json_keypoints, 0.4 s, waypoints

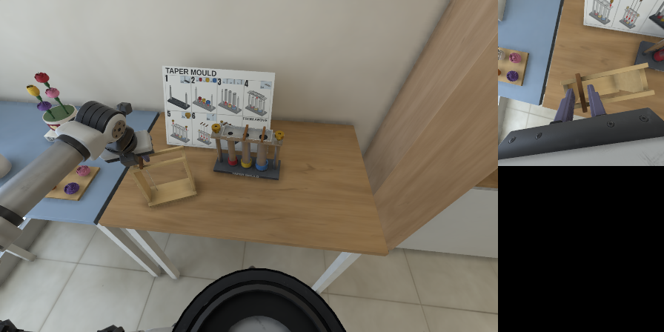R 648 358 976, 38 17 -91, 40 -92 0, 25. Base. Head 6 50. Camera 247 8 1463, 64 7 -77, 10 -99 0
{"arm": {"points": [602.3, 338.1, 1085.4, 639.1, 378.6, 976.3, 657.1, 337.5, 976.3]}, "base": [0.0, 0.0, 0.000], "head": [0.102, 0.872]}

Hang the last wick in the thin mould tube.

{"arm": {"points": [601.7, 338.7, 1085.0, 642.6, 370.5, 975.9, 653.4, 345.9, 976.1]}}
